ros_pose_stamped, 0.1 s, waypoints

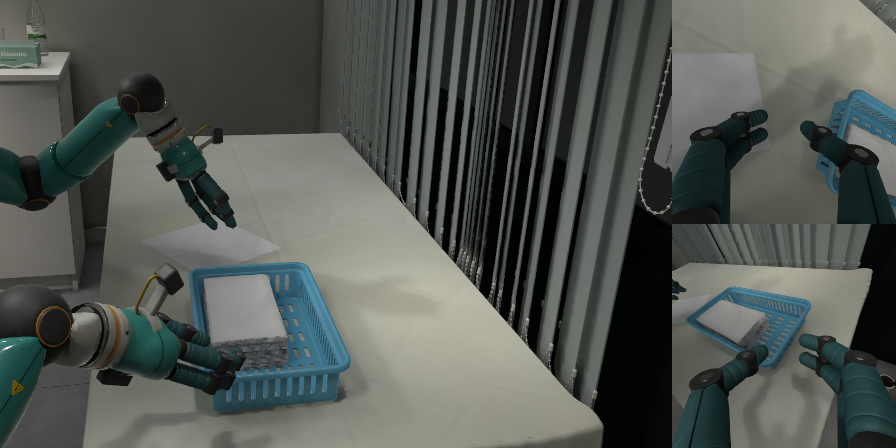R 538 -156 869, 69 52 -50, 53 -83 -14, 33, tips 0 -26 145, 12 24 146, -12 24 146. L 589 292 845, 51 -10 -86, 30 -91 28, 36, tips 0 27 145, 12 -26 146, -12 -26 147. Camera 485 -872 1315, 23 90 -38, 97 -23 4
right_pose: {position: {x: 0.5378, y: -0.1556, z: 0.8691}, orientation: {x: -0.839, y: -0.210, z: -0.462, w: 0.197}}
right_gripper: {position: 0.0334}
right_thumb: {thumb_x: 0.0000, thumb_y: -0.0260, thumb_z: 0.1450}
right_index: {index_x: 0.0115, index_y: 0.0245, index_z: 0.1461}
right_middle: {middle_x: -0.0115, middle_y: 0.0245, middle_z: 0.1462}
left_pose: {position: {x: 0.5893, y: 0.2915, z: 0.8452}, orientation: {x: 0.945, y: 0.187, z: 0.249, w: 0.101}}
left_gripper: {position: 0.0355}
left_thumb: {thumb_x: 0.0000, thumb_y: 0.0268, thumb_z: 0.1455}
left_index: {index_x: 0.0115, index_y: -0.0258, index_z: 0.1464}
left_middle: {middle_x: -0.0115, middle_y: -0.0258, middle_z: 0.1468}

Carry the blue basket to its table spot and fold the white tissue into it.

right_pose: {position: {x: 0.5269, y: -0.1649, z: 0.8738}, orientation: {x: -0.825, y: -0.280, z: -0.452, w: 0.191}}
right_gripper: {position: 0.0343}
right_thumb: {thumb_x: 0.0000, thumb_y: -0.0256, thumb_z: 0.1448}
right_index: {index_x: 0.0115, index_y: 0.0244, index_z: 0.1461}
right_middle: {middle_x: -0.0115, middle_y: 0.0241, middle_z: 0.1461}
left_pose: {position: {x: 0.5879, y: 0.3221, z: 0.8435}, orientation: {x: 0.957, y: 0.213, z: 0.181, w: 0.077}}
left_gripper: {position: 0.0358}
left_thumb: {thumb_x: 0.0000, thumb_y: 0.0269, thumb_z: 0.1454}
left_index: {index_x: 0.0115, index_y: -0.0255, index_z: 0.1462}
left_middle: {middle_x: -0.0115, middle_y: -0.0260, middle_z: 0.1467}
